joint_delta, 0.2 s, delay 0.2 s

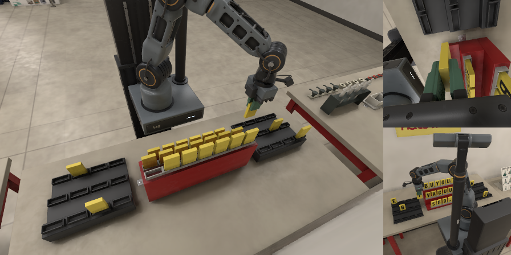R joints -41 12 105 0 62 -47, 375 277 206, 0 1 -100, 100 -3 0, 11. Torso joints 473. Base. Camera 730 -173 658, -57 32 -76, 42 91 6

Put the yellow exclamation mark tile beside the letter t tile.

R634419549497535368489
